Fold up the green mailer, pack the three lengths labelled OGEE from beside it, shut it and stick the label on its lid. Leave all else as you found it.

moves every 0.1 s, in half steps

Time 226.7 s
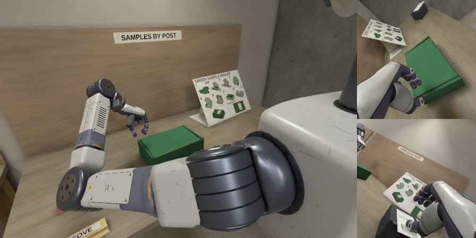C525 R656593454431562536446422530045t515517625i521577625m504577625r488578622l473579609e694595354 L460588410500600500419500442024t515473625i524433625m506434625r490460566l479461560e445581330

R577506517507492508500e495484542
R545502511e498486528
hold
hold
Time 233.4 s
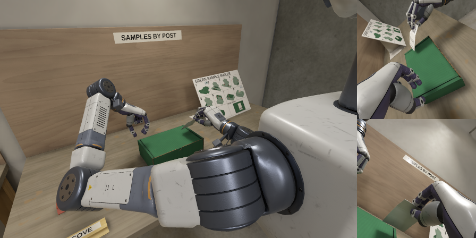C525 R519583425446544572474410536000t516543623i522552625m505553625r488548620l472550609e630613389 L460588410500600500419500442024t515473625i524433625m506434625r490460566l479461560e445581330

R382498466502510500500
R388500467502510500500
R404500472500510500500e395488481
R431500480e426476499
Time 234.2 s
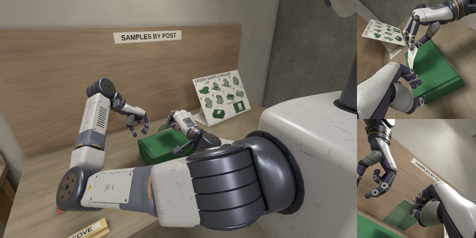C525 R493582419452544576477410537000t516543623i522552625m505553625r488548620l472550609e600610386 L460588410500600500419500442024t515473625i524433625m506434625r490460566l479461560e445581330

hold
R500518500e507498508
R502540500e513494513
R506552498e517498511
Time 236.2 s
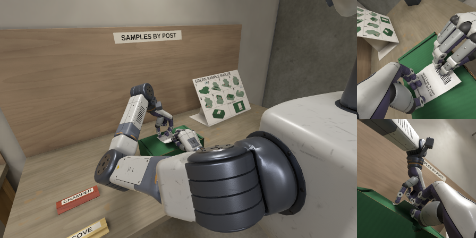C525 R497601413452544576477410537000t516542623i522552625m505553625r488549621l472550609e607614384 L483602428486599491420484442021t515473625i523437624m506436624r490460566l479461560e457584349

Rt502510496i498491496m500496498 L496518498i502494502
Rt501502499i500498499m500499499 Li502493502
R498500500t500499500i502502500m500502500r500502500l500502500 L496520498m500495502
R498498500t500497500i502504500m500504500r500504500l500504500 Li502492502
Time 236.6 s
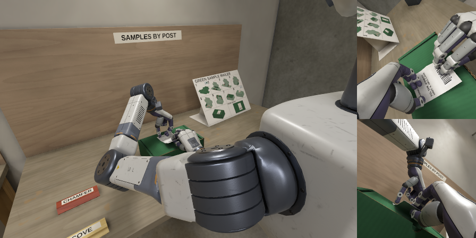C525 R497601413452544576477410537000t516541623i521553625m505554625r488549620l472550609e607614384 L483602428486599492420484442021t515473625i523437624m507436624r490460566l479461560e457584349

R498494500t500493500i502509500m500507500r500510500l500507500 Li502491503
R498492502t500492500i500507500r500511501l500512500 Lm500494503
Rt500492500l500509500 Li502490503
R498496500t499495500r499504501l500506500 Li502489502m500494502
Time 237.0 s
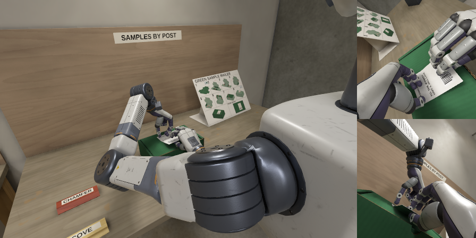C525 R497600413452544576477410537014t516531624i522561625m505561625r488560621l472562609e607614384 L483602428487599492420484442022t515473625i523437625m506435625r490460566l479461560e457584349

Rt499497500i499500500m499501500 Li502489502m500494502
Li502488502m500493502
hold
Rt500501500l501500500 Li502487502
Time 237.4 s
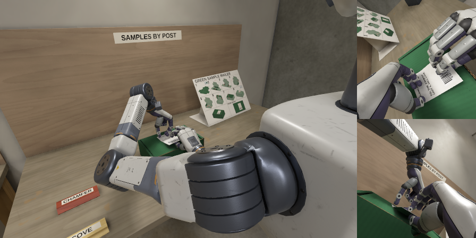C525 R497599413452544576477410537018t515528624i521561625m504561625r487561622l472564609e606614384 L482602428486599492420484442022t515473625i523436625m506434625r490460566l479461560e457584349

hold
Rt500502500
R502502500t500502500 Li502487503
R504500498t501502500
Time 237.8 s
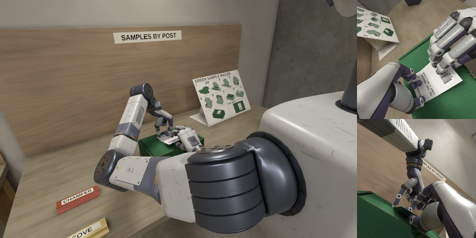C525 R497599413452544576477410537016t515530624i521561625m504561625r487561622l473564609e607614384 L482602428486599492420484442023t515473625i523435625m506434625r490460566l479461560e457584349

R504500496t500502500 Li502486503m501494503
R505498492t500502500
R505500490t500502500
R507498490 Li502485502
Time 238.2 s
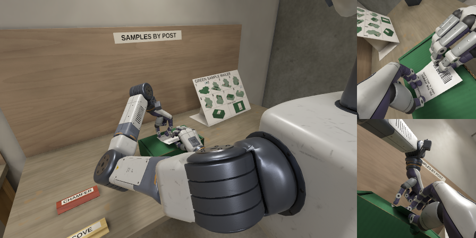C525 R498599411452544576477410537015t515531625i521561625m504561625r487561622l473564609e607615384 L482602428487599492420484442023t515473625i524435626m506433625r490460566l479461560e457584349

R506500494
R506502496 Li503485502
R504502494
R506502494 Li503484502
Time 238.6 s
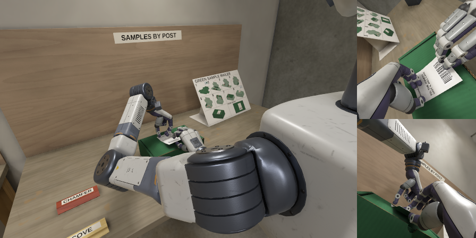C525 R499599409452544576477410537014t515532625i521561625m504561625r487561622l473564609e608615383 L482602428486599492420484442023t515473625i524435625m507433625r490460566l479461560e457584349

R506502494 Lm500495502
R506504494
R504504496 Li502484501
Li502483501
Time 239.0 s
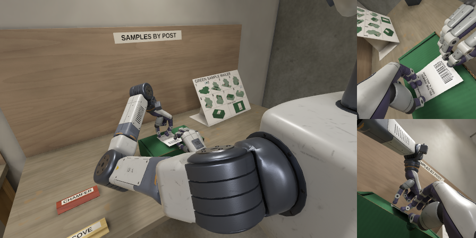C525 R500599407452544576477410537014t515532625i521561625m504561625r487561622l473564609e609616382 L482602428486599492420484442024t515473625i524434625m506433625r490460566l479461560e457584348

hold
hold
hold
Li502486502m500496502
hold
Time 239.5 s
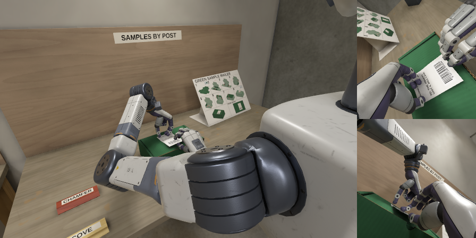C525 R500599407452544576477410537014t515532625i521561625m504561625r487561622l473564609e609616382 L482602428486599492420484442025t515473625i524432625m506433625r490460566l479461560e457584348

R496502506 Li502487503
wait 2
Li503487502
Lm501497502
Rt500498500i500503501m500502501r500503500l500503500 Li503488502
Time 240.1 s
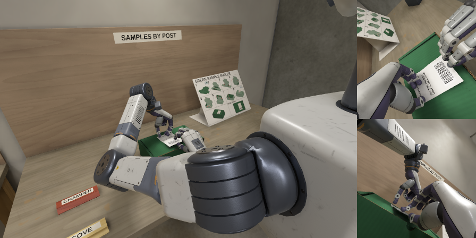C525 R500599407452544576477410537014t515532625i521561625m504561625r487561622l473564609e609616382 L482602428487599492420484442025t515473625i524433626m506433626r490460566l479461560e457584349

R505498492498500498500t500486500i500515501m500513501r500512500l500514500
R517492477496500498500t500477499i500522500m500519500r501519500l500518501
R540480471492500497500t500481500l500515500e522506501
R565468480490500493500m500511500r500512500e541502509 Lm500497501
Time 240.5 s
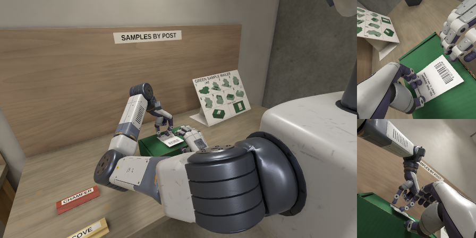C525 R503597403453546575476411539052t515513624i521581626m504579625r488579622l473582610e610617381 L482602428487599492420485442024t515473625i524433626m507433626r490460566l479461560e457584349

R584458499490500493500i500503500l500505499e555496520 L500510496
R589456518490500493500e566492524 L503488492i502488501
R590458530490502493500e568486528 L516484473
R590456530490500493500l500501500 L533492452i501494500m500501499
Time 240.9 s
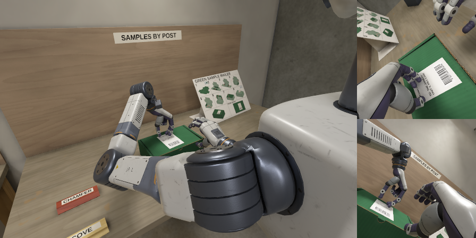C525 R520589405455554571472416545060t515509625i521584625m504584626r487585622l472586609e622616386 L483600427486599490420483442031t515473625i526423627m507431627r490460566l479461560e457584348

R592454526490500493500 L531512448i499507499m500502499
R592454526492500495500 L518532469i498511499m500502499
R580462525492502495500 L503532492i498509499
R564470524494502494500 Li499506499
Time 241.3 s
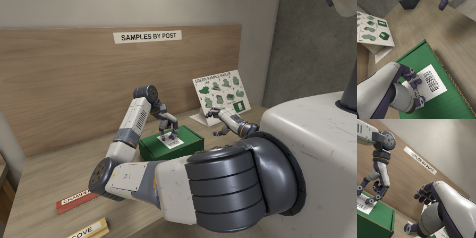C525 R537581409457559568468420550060t515509625i521584625m504584626r487585622l472587609e635611390 L488602420486599492420484442025t515473625i524431626m507433626r490460566l479461560e455587343

R537484516
R512494507498500498500 Li500502500
L492506495i500502500
R496500502 L493484492
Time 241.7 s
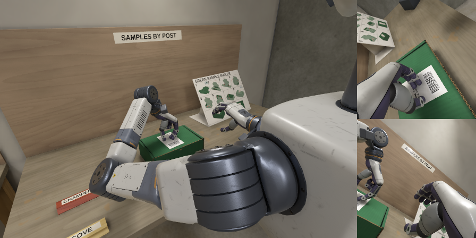C525 R543578410458561567467421552060t515509625i521584625m504584626r487585622l472587609e639609391 L488602420487599491420484442024t515473625i524434625m507434625r490460566l479461560e455587343

L508480475
L527486458
R502500498 L531514454i500499501
L516534475
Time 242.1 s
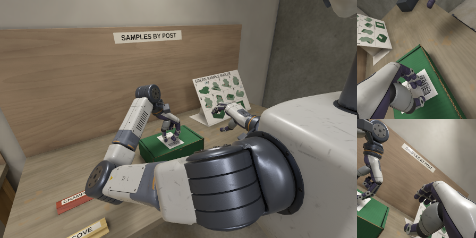C525 R542578410458561567467421552060t515509625i521584625m504584626r487585622l472587609e639609392 L491600414486598490420483442023t515473625i524435625m507433625r490460566l479461560e454588340

L502534494i500499500
L498522502
hold
Li500496501
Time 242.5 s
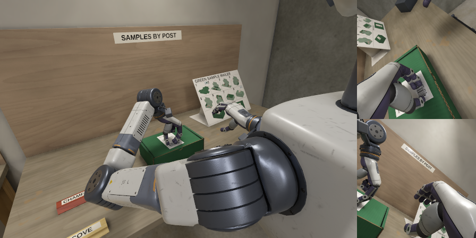C525 R543578410458561567467421552060t515509625i521584625m504584626r487585622l472587609e639609391 L492603413486599491420484442021t515472625i523437624m506436624r490460566l479461560e454590339

Li501495502
Li501494502m500496502
hold
Li501493502m500496502
R496500502 Li501492502m500495502
hold
Li501491502m500495502
hold
Li501491503m500495503
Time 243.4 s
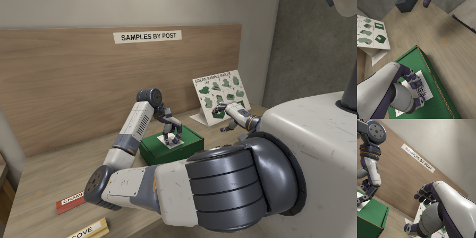C525 R542578410458561567467421552060t515509625i521584625m504584626r487585622l472587609e639609392 L492603413487599492420484442022t515472625i523436624m506435625r490460566l479461560e454590339

L496512502t500508500i501482502m500486502
L496490502t500518500i501473501m500478502
L494462498i500470500m500474501
L487430483i500472497m500476499e478458503
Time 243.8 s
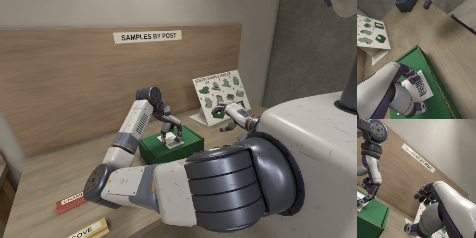C525 R542578410458562567467421552060t515509625i521584625m504584626r487585622l472587609e639609392 L491600412486599490420483442058t515487625i524412626m506415627r490460566l479461560e453588340

L469412460i500497499m500495499e459438483
L448422433i500509501m500506500e447442449
L430444416i500512501m500510500e441446418
L424460411i500507500e444450401
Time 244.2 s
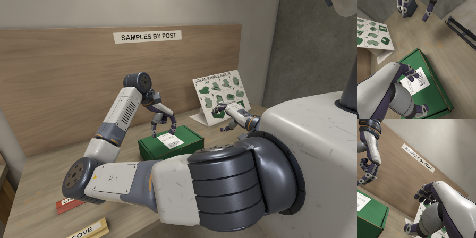C525 R542578410458561567467421552060t515509625i521584625m504584626r487585622l472587609e639609392 L483586402486598490420483442063t515491624i524413626m506413626r490460566l479461560e444578332

L422462411i500503500e451454397
L424462411
L428462414
L439470428
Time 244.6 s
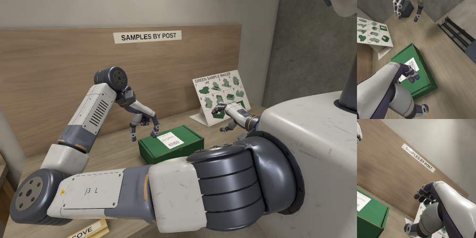C525 R542578410458562567467421552060t515509625i521584625m504584626r487585622l472587609e639609391 L468578385486599491420483442060t515490625i524416625m506415625r490460566l479461560e436570313

L454478447
L476490473
hold
hold
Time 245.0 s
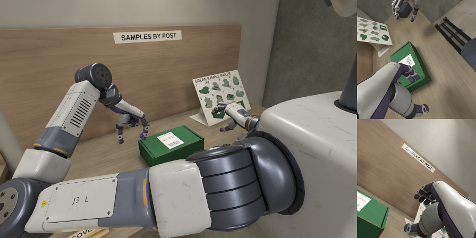C525 R542578410458562567467421552060t515509625i521584625m504584626r487585622l472587609e639609391 L462576378486599490420483442060t515490625i524416625m506415625r490460566l479461560e434567305

L500500502
Lt500499500i500502500m500502500
L507504516t500489500i500512500m500512500
L516512537m500512500
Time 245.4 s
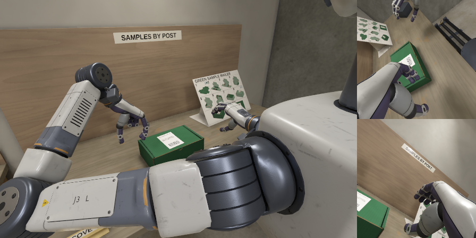C525 R542578410458561567467421552060t515509625i521584625m504584626r487585622l472587609e639609391 L462576379486598490420483442053t515488625i524420626m506419626r490460566l479461560e435567306

L526522566t500489500i500512500m500512500
L534530590t500490500i500506500m500505500
L541534604t500497500i500506500m500505500
L545534607t500496500m500504500
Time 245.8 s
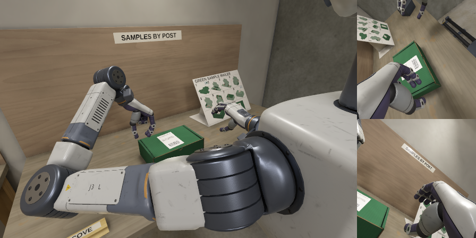C525 R542578410458562567467421552060t515509625i521584625m504584626r487585622l472587609e639609391 L469581394486598490420483442029t515475625i524432626m506431625r490460566l479461560e439572322

L543534605t500496499i500503499m500503499
L543534605t500499500i500501500m500501500
L543536607t500499500
L543536605i500499500
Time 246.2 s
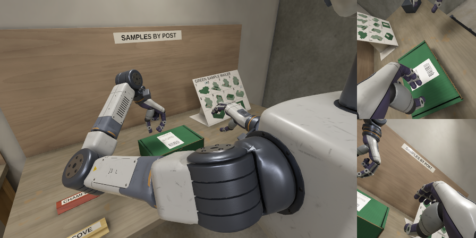C525 R542578410458562567467421552060t515509625i521584625m504584626r487585622l472587609e639609391 L477587414486598489420482442024t515473624i524434626m506433625r490460566l479461560e447575340

L538554590
L530578566
L516578535
L505556514
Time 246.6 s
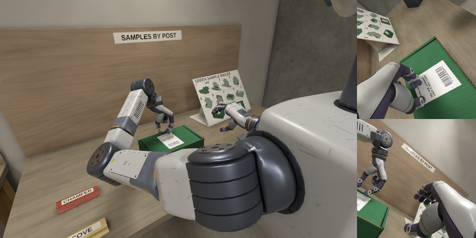C525 R542578411458562567467421552060t515509625i521584625m504584626r487585622l472587609e639609391 L484599428486598489420482442024t515473625i524433625m506433625r490460566l479461560e455579348

L498532502
L500524500
L498526498
Li501498501
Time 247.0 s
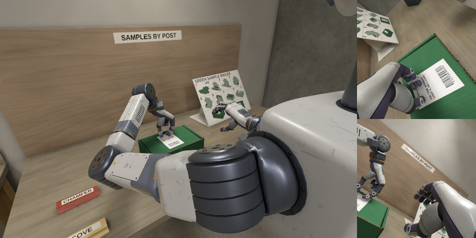C525 R543578410458561567468421552060t515509625i521584625m504584626r487585622l472587609e639609391 L484602428486599491420484442021t515473625i523437624m506437624r490460566l479461560e455581348

Li501496502m501496502
Lm501495502
Li501494503m501494502
hold
Li501493503m500494502
Li502492502
Li502491502m500495502
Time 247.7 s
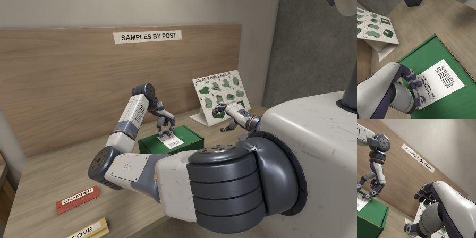C525 R542578410458561567467421552060t515509625i521584625m504584626r487585622l472587609e639609391 L484602428487599492420485442022t515473625i523437625m506434625r490460566l479461560e455581348

L494520498t500508500i502482502m500487502
L494504498t500518500i502469500m500474501
L494480496i502466499m500472500
L493446488i501469498m500475500
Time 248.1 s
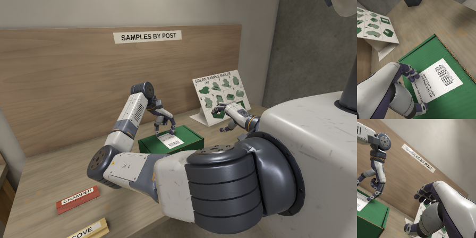C525 R542578410458562567467421552060t515509625i521584625m504584626r487585622l472587609e639609391 L483600428486599490420483442065t515489625i525407625m506409625r490460566l479461560e455580348

L486422471i500491499m500489499
L472420440i499509501m500506500
L458442415i499513502m500512501
L450460401i499510501e449486419
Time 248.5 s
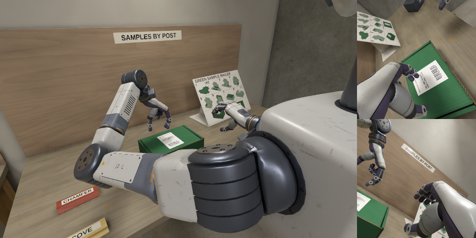C525 R542578410458561567467421552060t515509625i521584625m504584626r487585622l472587609e639609392 L478586416486599491420483442063t515491624i524412626m506413626r490460566l479461560e449575343

L448468401i500505500m500505500
L449468399
L451466399
L451468399
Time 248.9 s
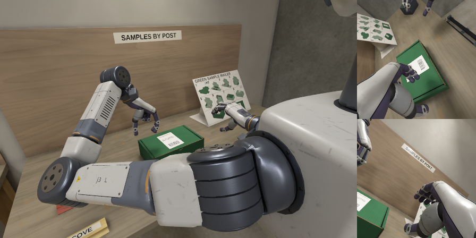C525 R542578410458562567467421552060t515509625i521584625m504584626r487585622l472587609e639609391 L468580397486599491420483442060t515491625i524416625m506416625r490460566l479461560e440572326

L452470405
L459476420
L470480442
L486490469
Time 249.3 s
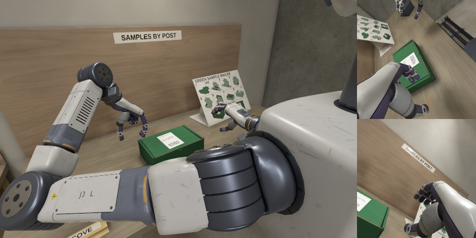C525 R542578410458562567467421552060t515509625i521584625m504584626r487585622l472587609e639609391 L460576383486599491420483442060t515491625i524416625m506416625r490460566l479461560e435568311

hold
hold
hold
hold
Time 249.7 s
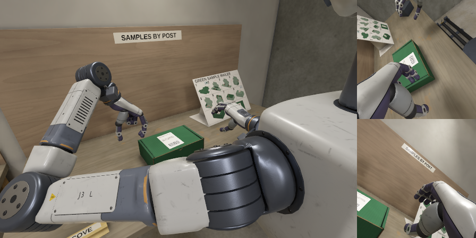C525 R542578411458562567467421552060t515509625i521584625m504584626r487585622l472587609e639609391 L460576383486598490420483442060t515491625i524416625m506416625r490460566l479461560e435568310

hold
hold
hold
hold
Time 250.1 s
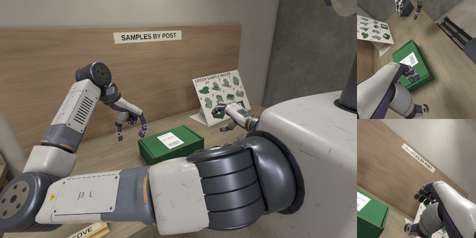C525 R542578410458562567467421552060t515509625i521584625m504584626r487585622l472587609e639609391 L460576383486598490420483442060t515491625i524416625m506416625r490460566l479461560e435568310

hold
hold
hold
hold
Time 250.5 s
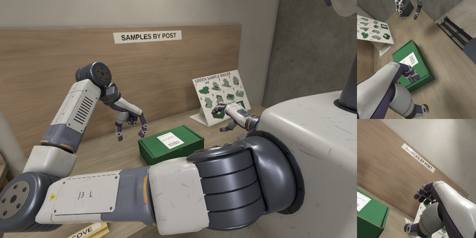C525 R542578410458562567467421552060t515509625i521584625m504584626r487585622l472587609e639609391 L460576383486598490420483442060t515491625i524416625m506416625r490460566l479461560e435568310

done
